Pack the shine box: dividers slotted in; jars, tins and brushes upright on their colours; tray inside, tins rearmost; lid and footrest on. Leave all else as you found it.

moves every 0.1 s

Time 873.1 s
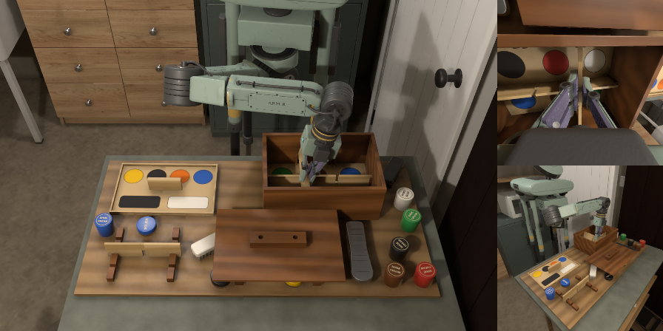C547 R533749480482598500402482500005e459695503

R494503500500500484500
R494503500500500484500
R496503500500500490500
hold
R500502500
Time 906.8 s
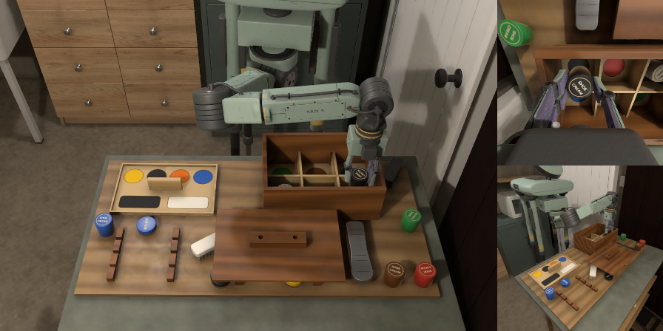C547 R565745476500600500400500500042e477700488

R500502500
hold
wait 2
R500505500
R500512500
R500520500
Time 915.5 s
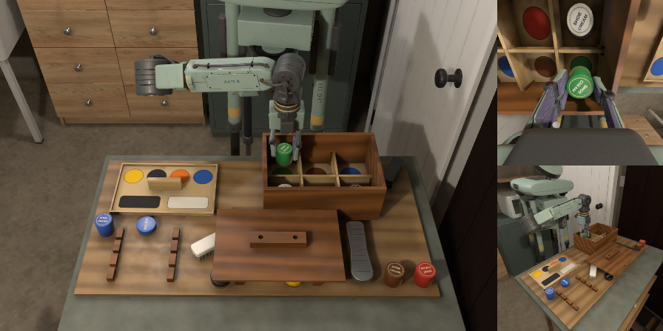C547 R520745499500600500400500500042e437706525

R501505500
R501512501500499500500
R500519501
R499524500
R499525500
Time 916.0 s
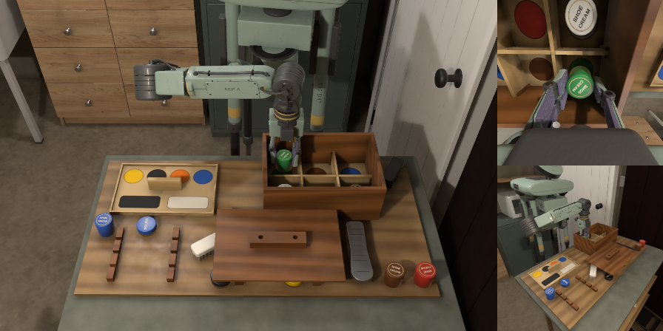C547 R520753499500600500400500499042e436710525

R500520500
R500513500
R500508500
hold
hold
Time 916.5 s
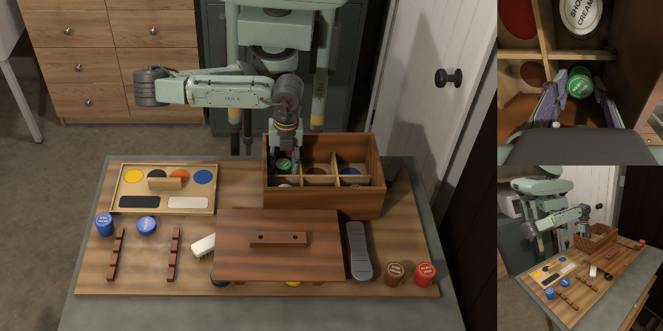C547 R520759499500600500400500499042e435714525

R500501500500500500510
R500501500500500500507
hold
hold
hold
hold
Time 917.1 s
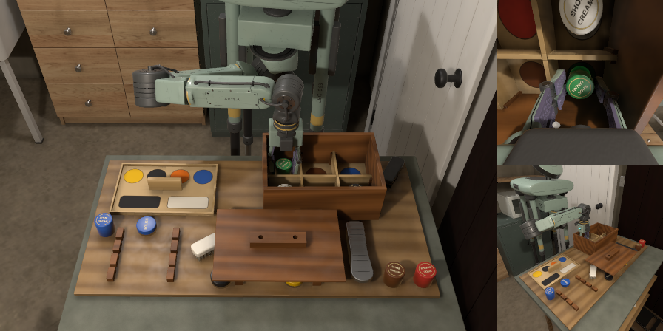C547 R520760499500600500400500499049e435714525

R500491500
R500481500
R501467500
R500456500
R500455500e507476503
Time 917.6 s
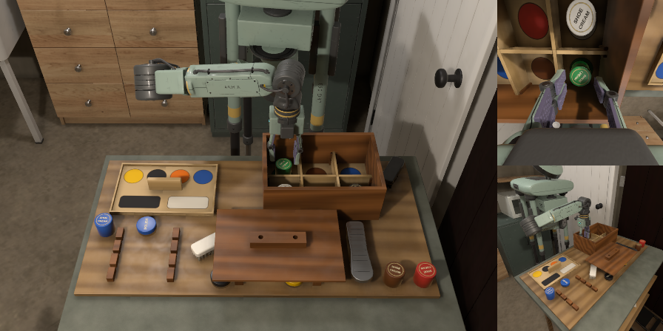C547 R520747499500600500400500499049e436708525

R502461498
R510473487
R519482475500500500510
R527490464
R532495458
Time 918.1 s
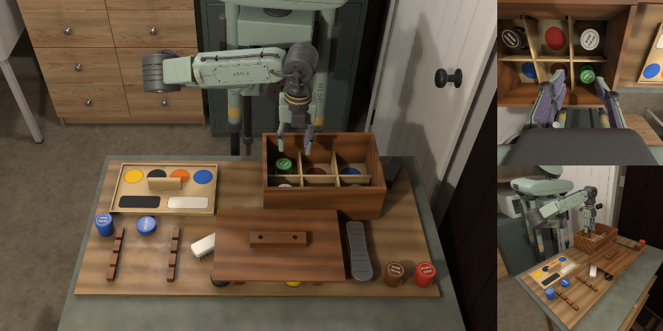C547 R527733490500600500400500499055e445698517

R533499456
R533501456
R533501455e536492471
R534502455
R534503455
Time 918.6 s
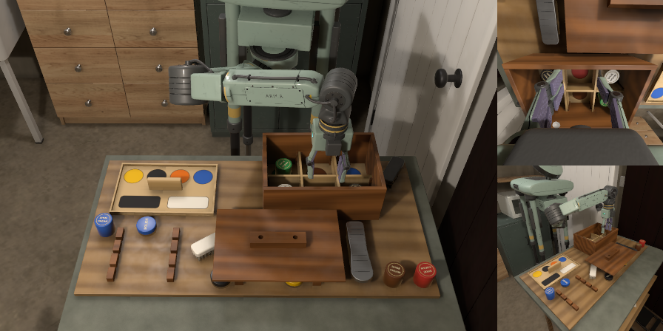C547 R545733466500600501400500499059e464693500

R533504456499500500500
R533505455
R534506455e543503477
R533508456e543504480
R532509456e544508481
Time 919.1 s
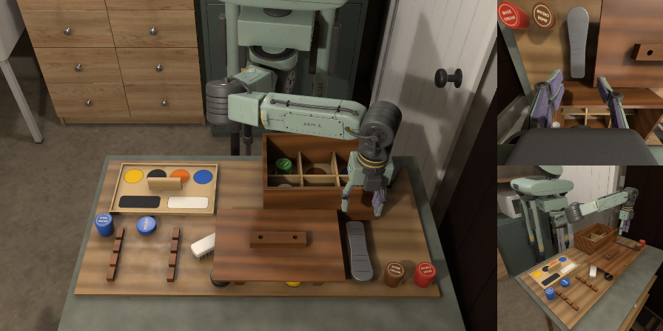C547 R562735442499600501400499500059e487695486

R533513456e546512483
R532516457e548514485
R529521461e544516488
R523525468
R516529478
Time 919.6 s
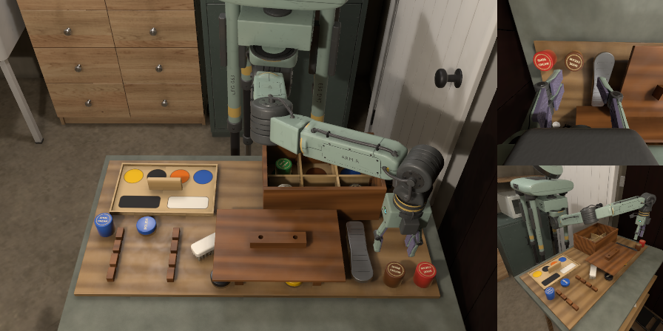C547 R578744421499600501400499499059e512703478

R508529489
R502521495
R500511498
R500504500
hold
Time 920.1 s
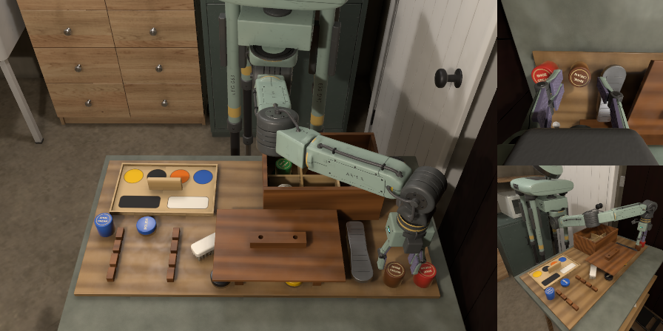C547 R580753418499600500400499499059e513708477

hold
hold
R500504500
R501509500
R501516499
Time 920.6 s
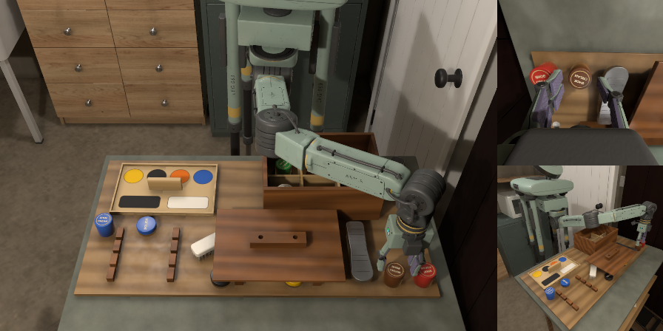C547 R580756418500600500400500499059e513709476

R500519499500500500460e496506499
R499516500500500500460
R500509500500500500460
R501504500500500499460
R500502500500500500460
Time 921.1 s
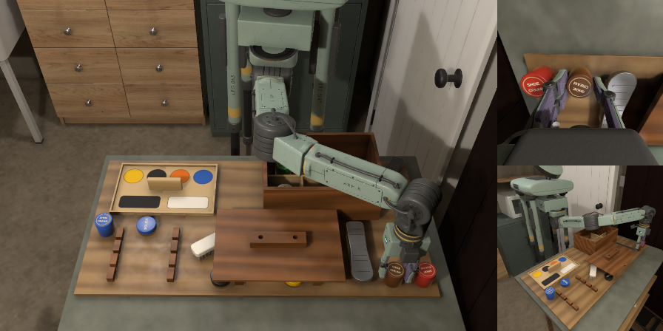C547 R580762418500600500400500499043e511711476

R500501500500500500460
R500501500500500500490
R500501500500500500490
R500501500500500500490
hold
hold
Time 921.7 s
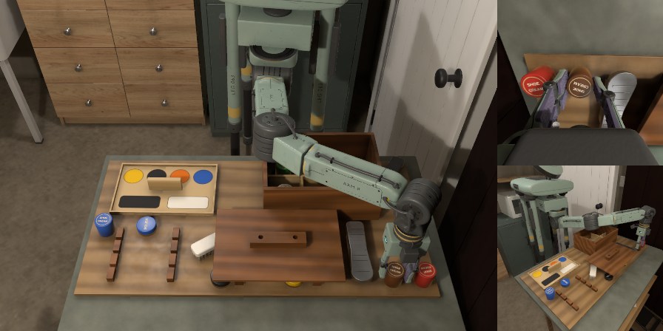C547 R580762418500600500400500499042e511711476

R500493500
R500484501
R498469504
R496458509e499478507
R493456515e493475509
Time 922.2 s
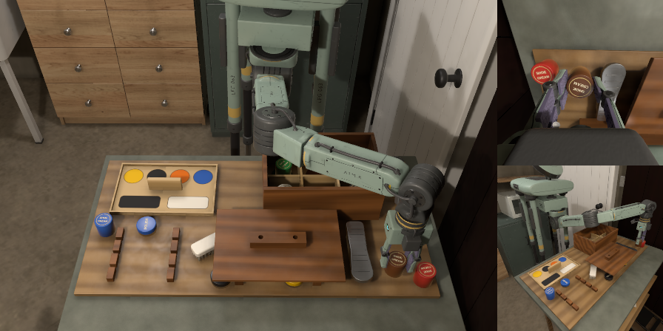C547 R579750420500600500400500499042e511706477

R489459522e485477509
R485464531e475479510
R483469537e470480512
R479474543e465482514
R478481545e464485515
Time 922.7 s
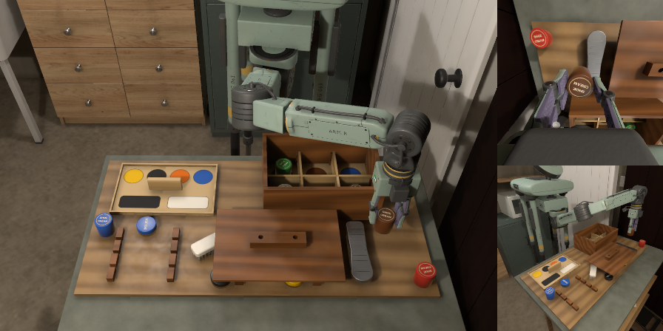C547 R571732437500600499400500499042e497694484

R478486546e464488516
R478490548e465490517
R477493550e465500513
R477495549e468509509
R477498548
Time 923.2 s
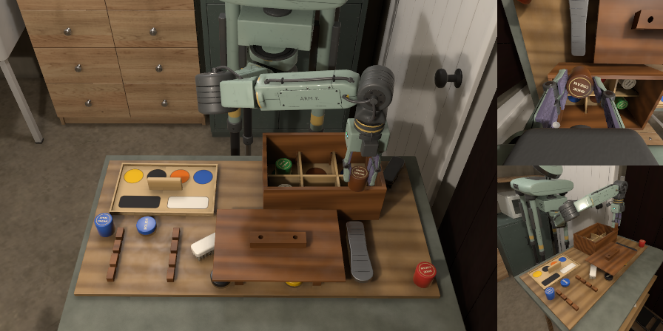C547 R560726463500600499400500499042e478692492

R476501548
R477503549
R477507549
R479515546e472506518
R480522542
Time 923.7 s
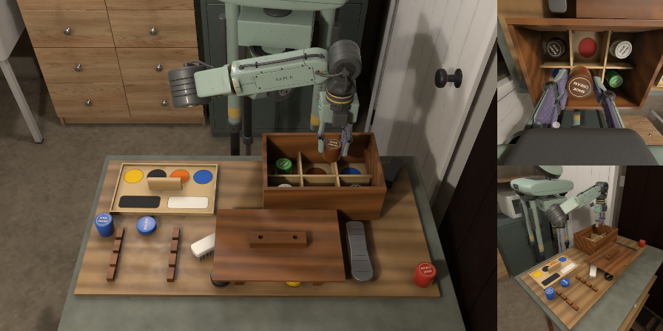C547 R547730489500600499400500499042e461694501

R485529532
R490534520
R496528510
R499518504
R500508500
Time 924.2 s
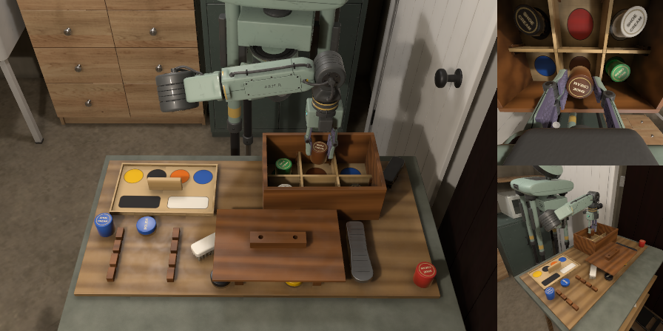C547 R543744499500600500400500499042e454701504

R500503500
hold
hold
hold
R500505500500501500500
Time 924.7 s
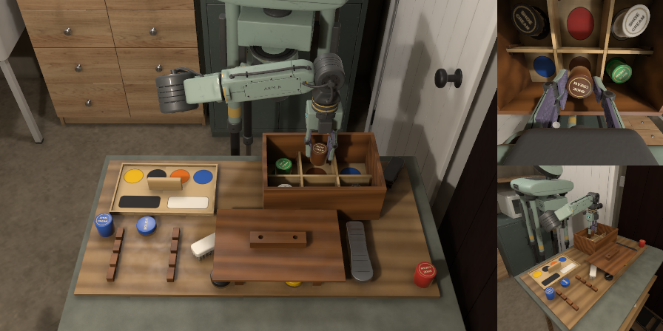C547 R543745499500600500400500499042e454701504

R500511501
R500519501
R500525500
R500525500
R500519501
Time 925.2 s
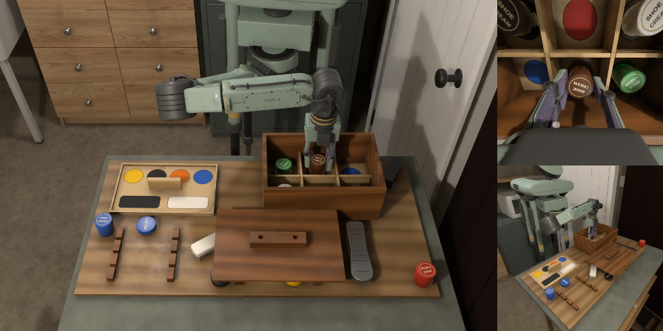C547 R543756499500600500400500500042e453705503

R500513501e499502500
R500508500
hold
hold
R500501500500500500510
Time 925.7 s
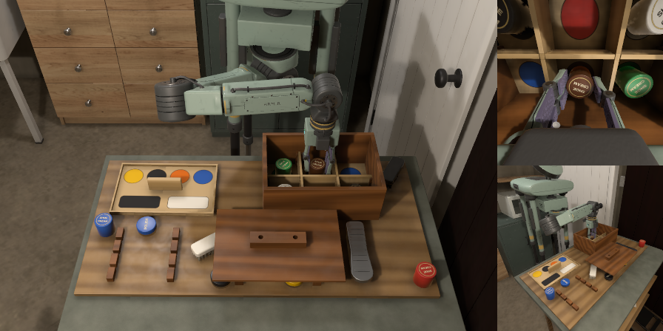C547 R543759499500600500400500500042e453706503

R500501500500500500507
hold
hold
hold
hold
R500492500
